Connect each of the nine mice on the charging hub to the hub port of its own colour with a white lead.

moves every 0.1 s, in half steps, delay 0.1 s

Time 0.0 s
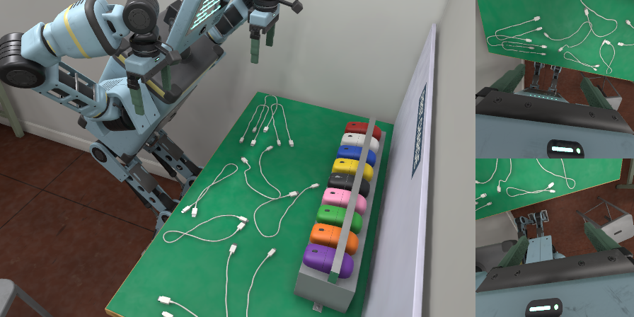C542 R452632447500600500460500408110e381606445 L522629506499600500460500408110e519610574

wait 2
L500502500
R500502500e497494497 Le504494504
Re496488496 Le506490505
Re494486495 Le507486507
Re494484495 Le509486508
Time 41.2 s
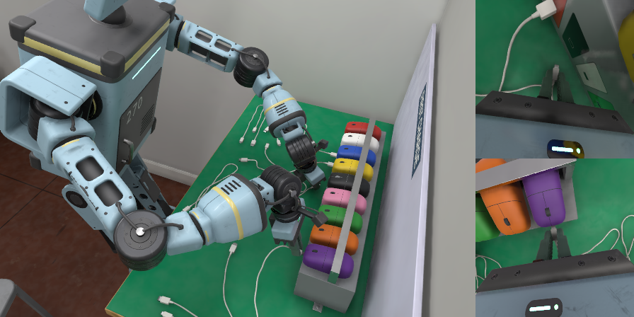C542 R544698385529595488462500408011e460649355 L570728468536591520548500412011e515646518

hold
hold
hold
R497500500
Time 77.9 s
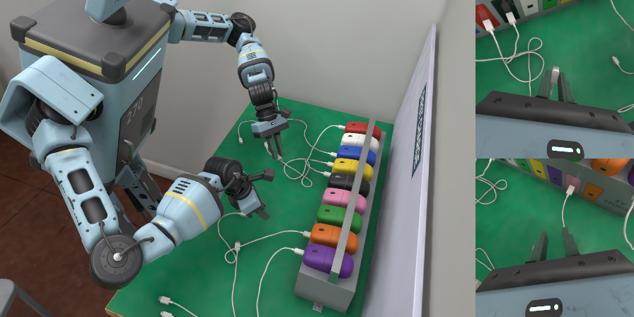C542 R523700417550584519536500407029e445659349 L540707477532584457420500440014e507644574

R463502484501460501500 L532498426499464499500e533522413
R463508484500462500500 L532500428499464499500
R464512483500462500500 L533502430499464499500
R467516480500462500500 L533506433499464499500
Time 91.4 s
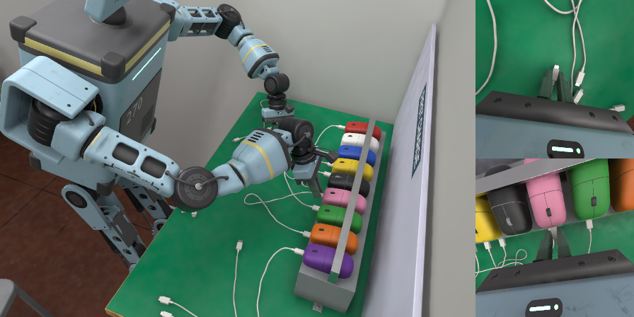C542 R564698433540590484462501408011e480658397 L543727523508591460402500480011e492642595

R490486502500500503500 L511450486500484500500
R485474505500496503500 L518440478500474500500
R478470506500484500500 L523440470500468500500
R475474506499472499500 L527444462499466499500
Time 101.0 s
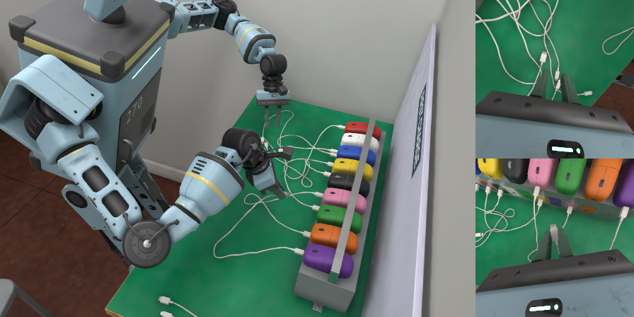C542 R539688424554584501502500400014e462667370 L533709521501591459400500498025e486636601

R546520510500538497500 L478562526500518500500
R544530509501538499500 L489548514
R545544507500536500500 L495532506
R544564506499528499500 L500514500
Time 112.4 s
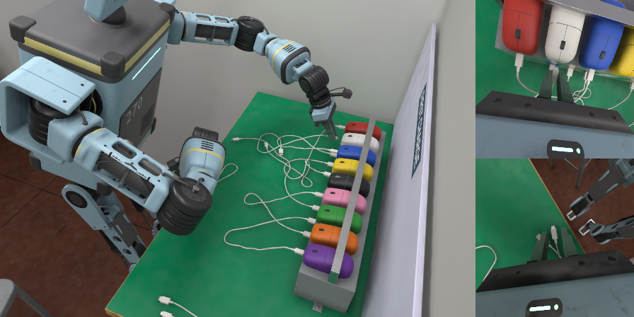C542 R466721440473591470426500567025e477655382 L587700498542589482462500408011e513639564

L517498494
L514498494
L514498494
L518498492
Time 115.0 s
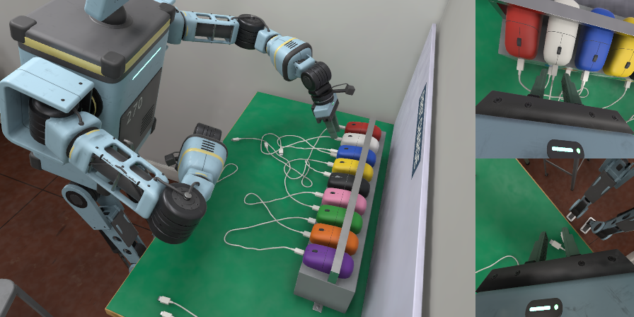C542 R465709430465591475442500582029e471648366 L585695498541589479455500411030e512636569

R493476414497534506500 L462480511499536499500
R492482410497534506500 L461490512499538499500
R493490405499534504500 L458494513499538499500
R493496405499532504500 L457498514499536499500
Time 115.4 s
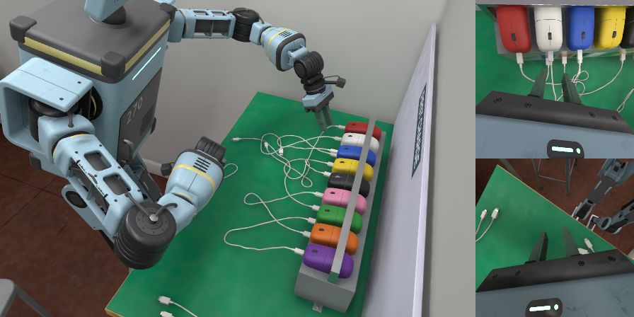C542 R464705411457589484465500594029e456642348 L577691501535588468433500426030e507636578

R492500404499532504500 L455502515499536499500
R493504405499532504500e421472450 L454508514499536499500e477494536
R495510407499532504500 L454510514499536499500
R495518410499534504500 L454516514497536500500
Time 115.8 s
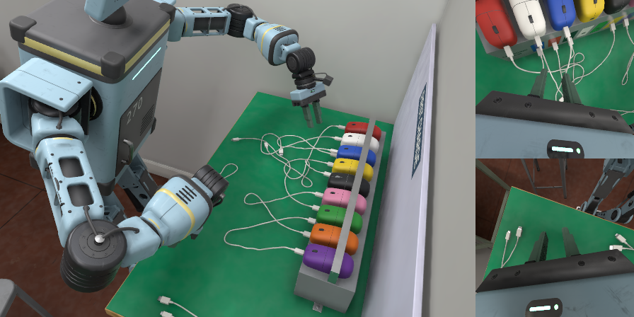C542 R463705391452588495488499599029e438637337 L567692504527587459416500446030e502635586

R493524414497534506500 L452520515497536500500
R494530422499534504500 L454526514499536501500
R495536432499534504500 L455528513500536500500
R496544446500528503500 L458534513499536499500
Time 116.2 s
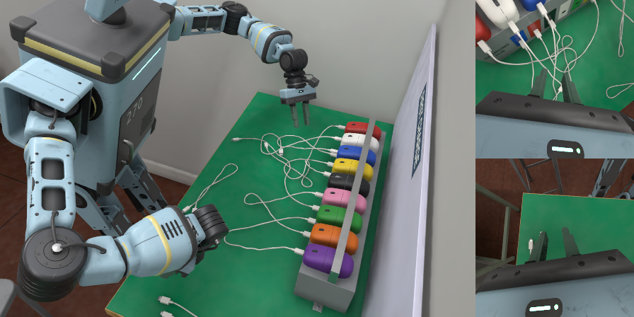C542 R461711373449586508514500599029e427636333 L557696507515586452405500470030e498637591

R499548460500520503500 L462536511497538500500
R499542477500512500500 L465542511497536500500
R500530492 L469546509497534500500
L475552509499530501500
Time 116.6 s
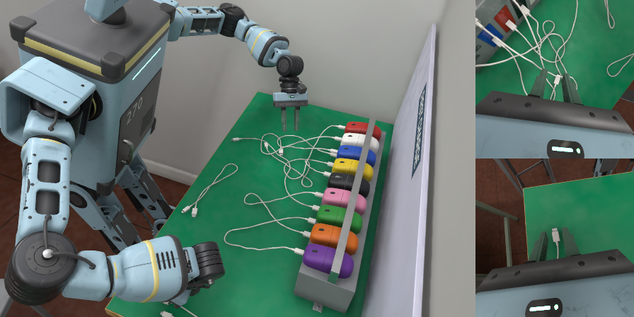C542 R461720366449585515528500596029e425639333 L548704509502585448400500496030e495640592

R500504500 L480554506500522500500
L489544503500512500500
L494530500e503506494
hold
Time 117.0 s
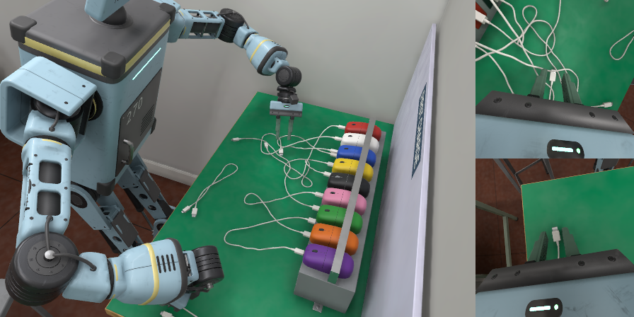C542 R461721366449585515527500596029e425639333 L545714510495585447401500510030e496644590

L501504501
hold
hold
R503508500499500501497 L500506500500498500492
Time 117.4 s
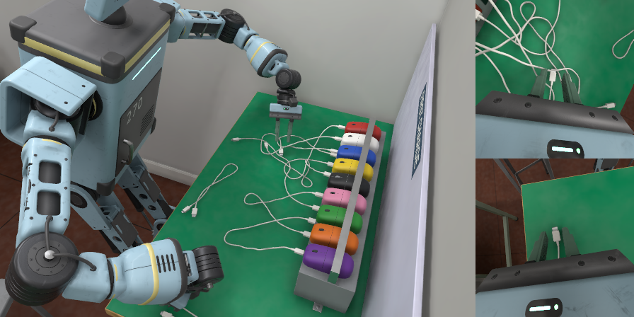C542 R461721366449585515527500596029e425639333 L545715510495585447401500510030e496644590

R507516498499500501497 L497514500500494500500
R507520498 L497526500500494500500
R504518498 L500530500500494500500
R501516499 L500534500
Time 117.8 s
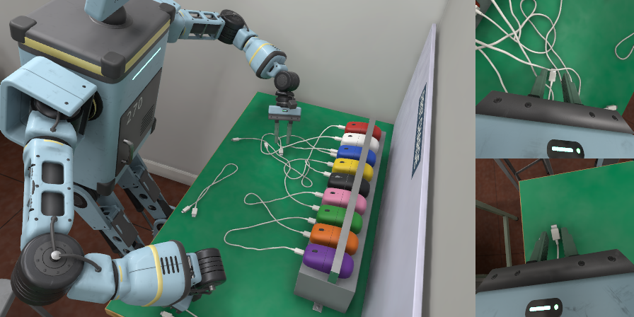C542 R462724366449585514527501596026e427641334 L545719510496585447400500507030e495646590

R500512500 L500532500
L500528500
R500502500501500499474 L500522500
Re503494500 L500516500
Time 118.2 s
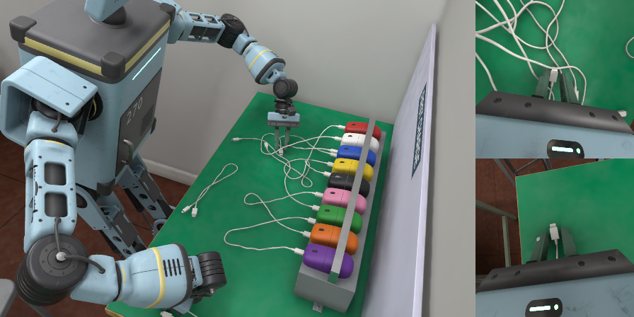C542 R462726366449585514527500596026e428641335 L545725510497585447400500506022e495649588

R500500500500500500500 L500512500
L500508500
hold
L500508500501500499478
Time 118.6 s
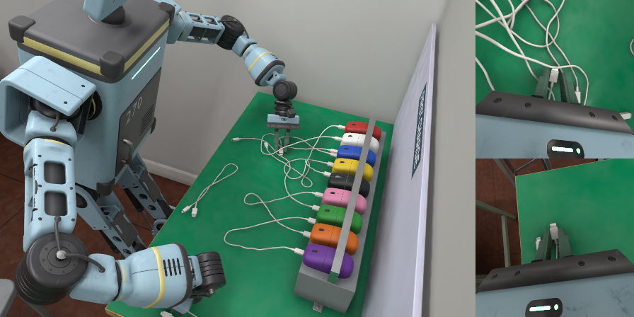C542 R462726366449585514527500596014e428641335 L545727510497585447400500505022e495649588

hold
hold
hold
L501504499500500500500
hold
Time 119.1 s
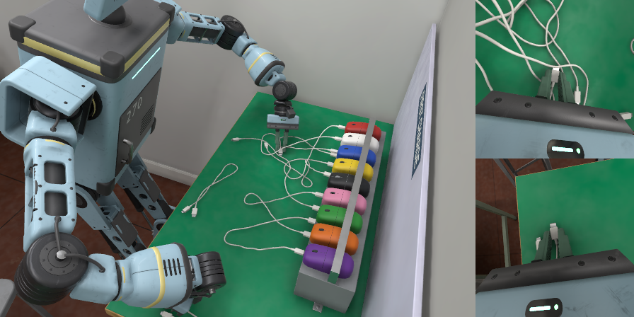C542 R462726366449585514527500596014e428641335 L544727511497585447400500505014e495649588

hold
hold
R501486499500502500500 L502498507
R501468499500506500500 L500488514
R503448503500516500500 L499466518
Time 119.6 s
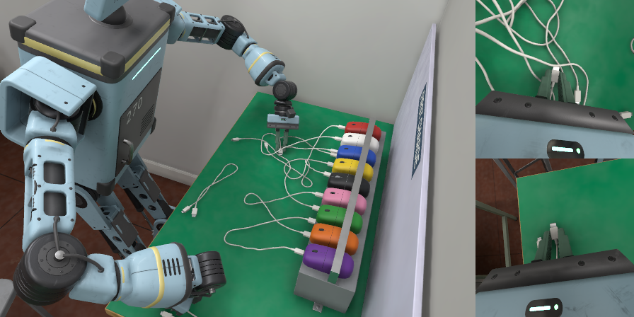C542 R462723366449585515529500596014e427639334 L545726512497585447400500505014e495649589

R506438505500528500500 L496448518500498500500
R506442505500536500500 L493442499500492500500
R509454505501538501500 L491446478500484500500
R512462508501538501500 L493458466497478500500e500478508
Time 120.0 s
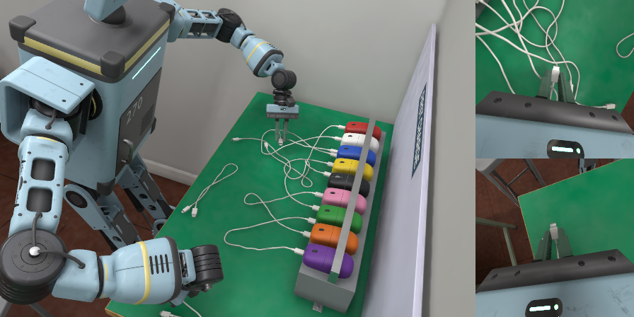C542 R463711367455585527551500586014e421635332 L543715512501585447400500499014e493643593

R514466508500538500500 L495472465497472500500
R514468508500538500500 L496482466500468500500
R516470509500540500500 L498484465500468500500
R519472512501540501500 L499486460497470500500
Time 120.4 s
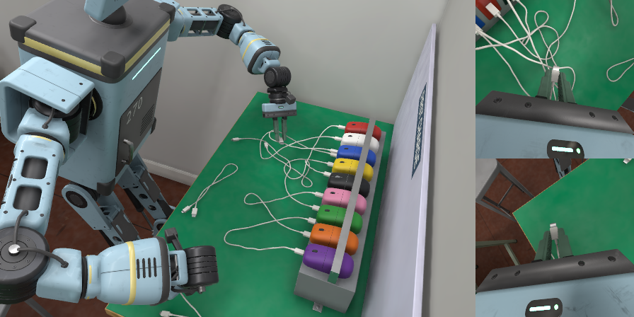C542 R467704369464585539574500568014e416632331 L542710504512585448403500477014e494641593

R522472512501538501500 L502488458497470500500
R524472512500538500500 L503492456499468499500
R526474513500538500500 L503492456499468499500
R527476515500538500500 L504494455499468499500
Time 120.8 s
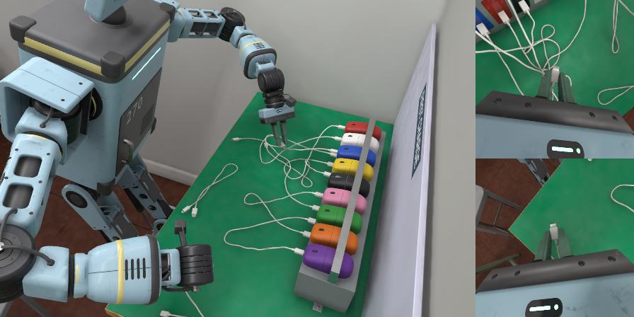C542 R472698372476585548590500544014e413630330 L543707495524584451410500456014e497644589

R529476516500538500500 L509496456499468499500
R532476516501538499500 L510498454499468499500
R534478516501540499500 L511498456499468499500
R536480517500540500500e496488499 L516502457499468499500e526520453
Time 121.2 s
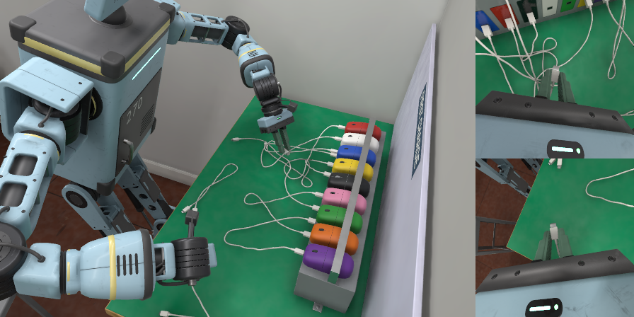C542 R478693375491584553599500516014e410629330 L545707485535583457423500437014e501649581

R536482517500538500500 L517502458499468499500
R539482517500538500500 L520504458499468499500
R540484519500538500500 L523506461499470499500
R542486520501538499500 L526508464499470499500
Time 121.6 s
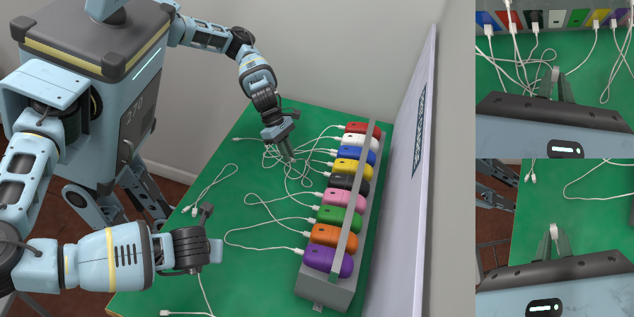C542 R487689379506584553599501488014e411627330 L549708477545583466439500421014e506654569

R543486521501538499500 L530510465499470499500
R544488520500540500500 L537514464500470500500
R544490520500540500500 L546518463500474500500
R544492520500538500500 L551522466499482499500
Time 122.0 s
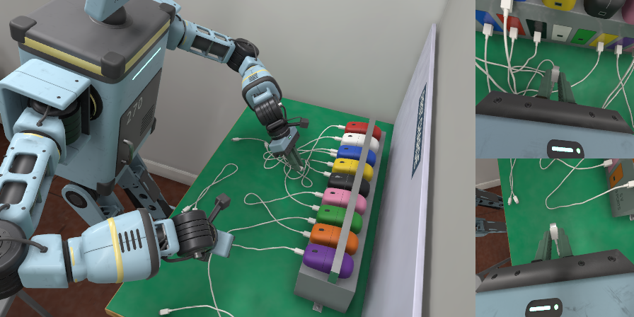C542 R496686383522584549591500459014e413627330 L557711469551583476458500409014e509658556

R546492521500538500500 L553526470499492499500
R546494521500540500500 L546528477e507500457
R546496521500538497500 L539524485500500500500
R544498520500538497500 L528518491
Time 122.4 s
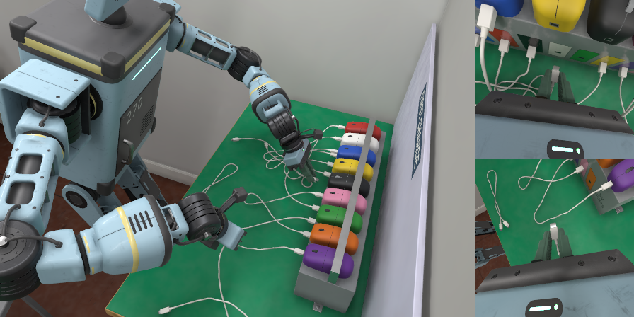C542 R506685388535584541576500436014e419628331 L568717464552582478461500408014e510659546

R544500520500540500500 L517512494
R544500520501540501500e544500509
R546502519500540500500
R544504517500540500500 L500500500
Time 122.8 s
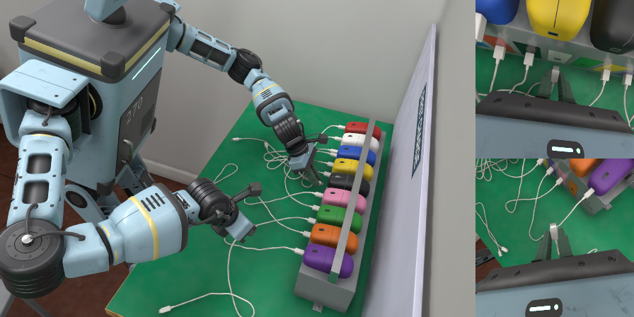C542 R516685392545584530555500416014e428629332 L570718463552582478461500408014e510660544

R542506517500540500500
R540506516500538500500
R540508516501538499500
R539510514501540499500
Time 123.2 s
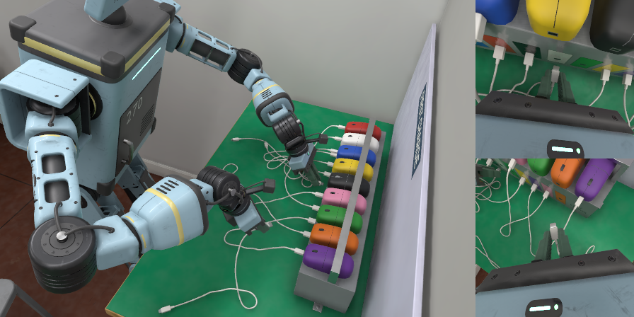C542 R524687396552584516529500404014e439632336 L570718463552582478461500408014e510660544

R536512515500540500500
R534514513500540500500
R533516512500538500500e553512531
R531518510500538500500
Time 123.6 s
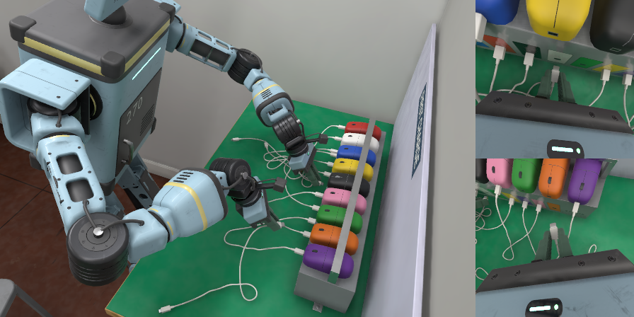C542 R532690398554584500500500400014e450636343 L570718463552582478461500408014e510660544

R531520510499540499500
R534526513499540499500
R537538513500536500500
R539560512500530500500
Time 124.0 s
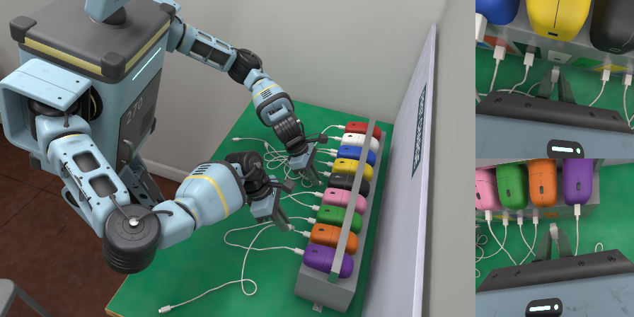C542 R540696401552584485472500404014e461641352 L570718463552582478461500408014e510660544

R538578509500522500500e534538549
R527582506e519536538
R514572502e508532524
R504556498500500500500
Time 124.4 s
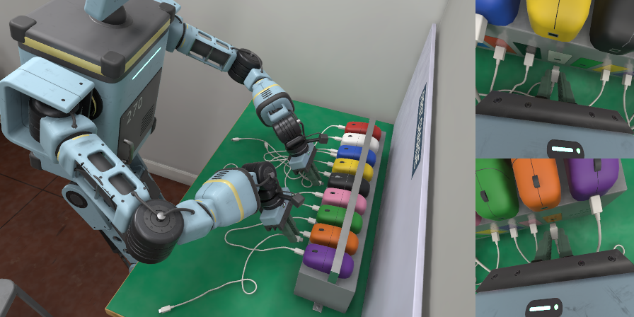C542 R546712402550584479462500407014e466649360 L570718463552582478461500408014e510660544

R501534499
R500514500 L501498501
hold
hold
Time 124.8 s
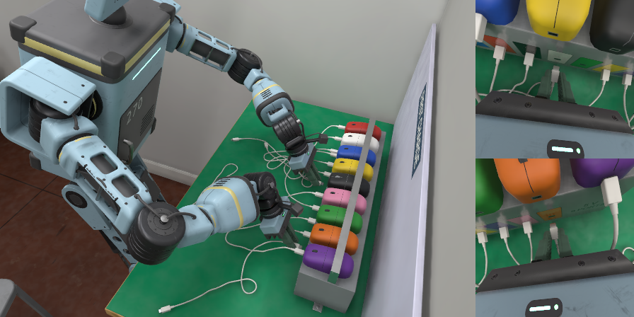C542 R546717402550584479462500408014e465651361 L570718463552582478461500408014e510660544

R500500500
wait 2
L504500498
L510500495500498500500
L511500494
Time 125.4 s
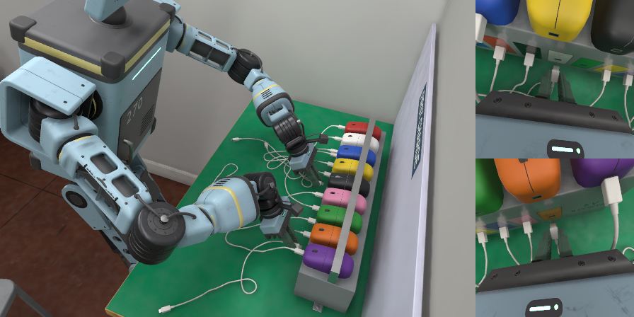C542 R546717402550584479462500408014e465651361 L571718463552582478462500408014e510660543

L511500494
L513498495
L514498494
L514500494
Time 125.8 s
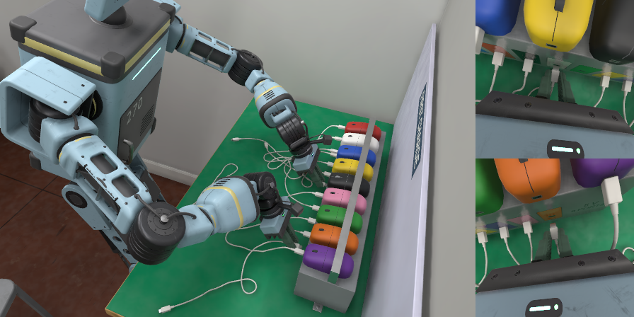C542 R546717402550584479462500408014e465651361 L574718461552582478462500407014e511659541

L514500494
L518500492
L521500492
L521500492
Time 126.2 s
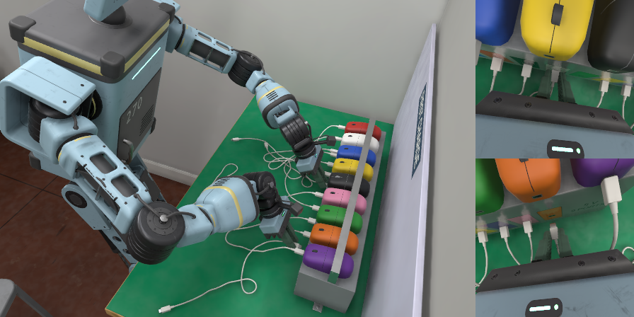C542 R546716402550584479462500408014e465651361 L575718461552583479462500407014e511659538

L525500491
L527500489
L524500492
L511500497
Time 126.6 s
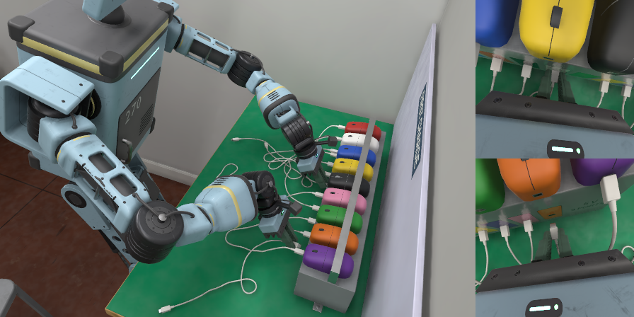C542 R545716402551584479462500408014e465651361 L575718461550584479462500407014e511659537

L497500503
L494498503
hold
L494498500
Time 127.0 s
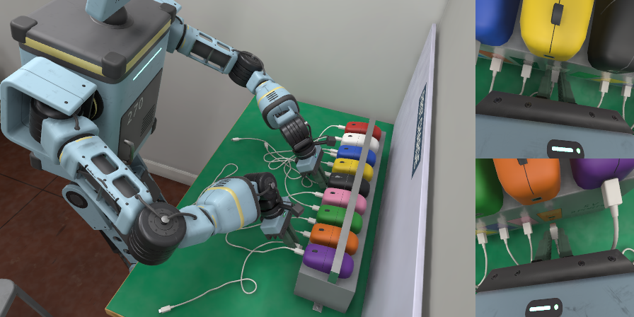C542 R546717402550584479462500408014e466651361 L575718461553582478462500407014e511660540

hold
R500500500
R504500498
R507500496
R507498496
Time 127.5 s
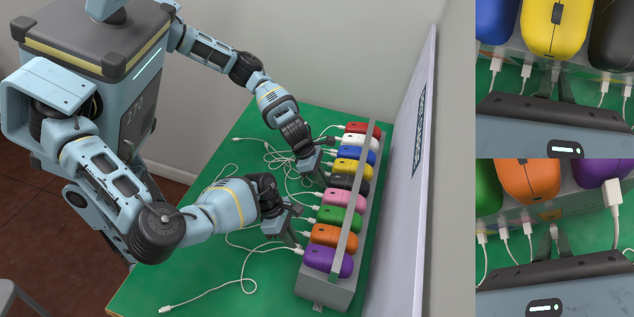C542 R547717402550584479462500408014e466651362 L575718461553582478462500407014e511660540

R508498497
R511498497
R513500495
R514500494
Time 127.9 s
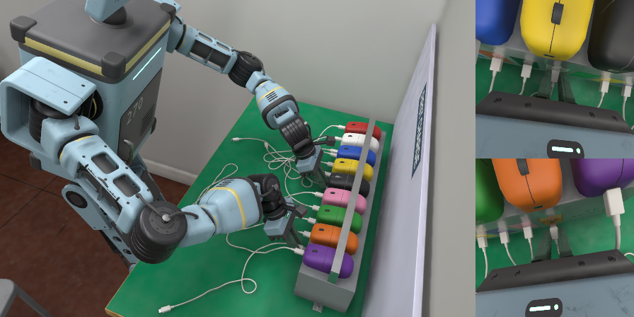C542 R549717401550584479462500408014e467651362 L575718461553582478462500407014e511660540

R514498494
R515498492
R520498491
R520498491
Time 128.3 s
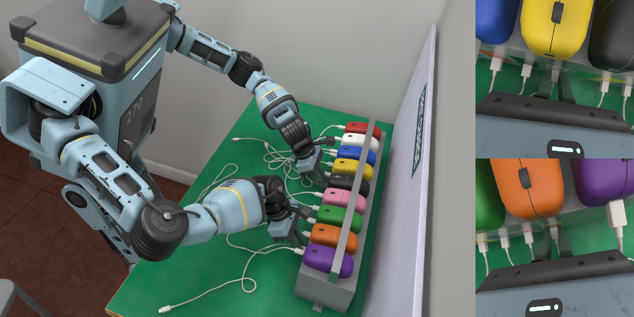C542 R551717400549584480462500408014e467651363 L575718461553582478462500407014e511660540

R524498489498500496500 L496498502
R525498488
R521498490
R508498494
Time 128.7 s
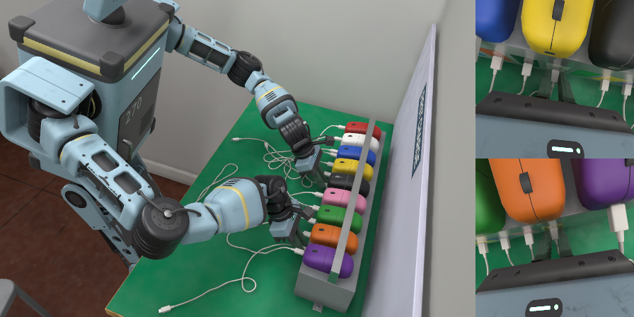C542 R551717400548585480462500408014e468651364 L575718461553582478462500407014e511660540

R494498500e494498492
R493498502
hold
R494496503
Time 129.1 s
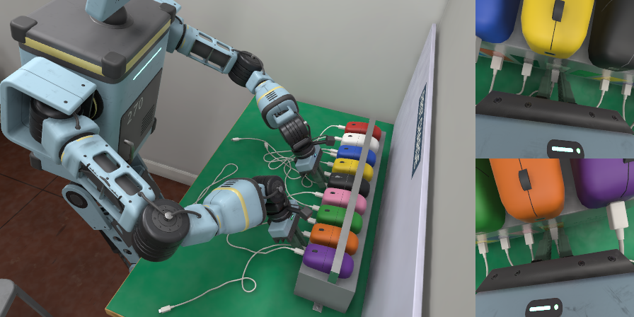C542 R551717400551584479462500408014e467651363 L575718461552583478462500407014e511660540

hold
R500500500
hold
hold
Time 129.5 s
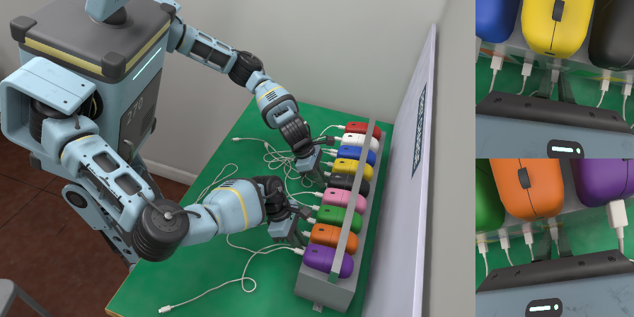C542 R551717400551584479462500408014e467651363 L575718461552582478462500407014e511660540

hold
R500500500500500500516 L500498500500500500516
hold
hold
hold
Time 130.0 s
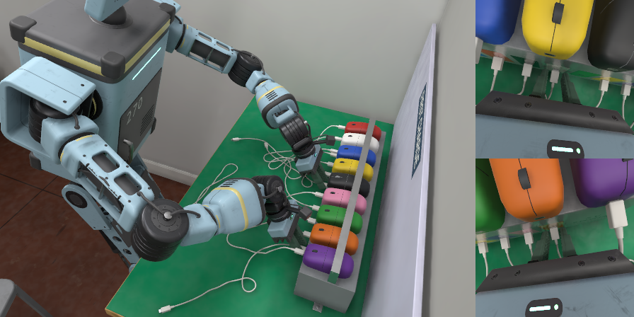C542 R551717400551584479462500408030e467651363 L575718461552582478462500407030e511660540

R500498500500500500495 L497502500
R497486500 L487498505
R494468500 L475494509
R487440499500502500500 L452480515500506500500
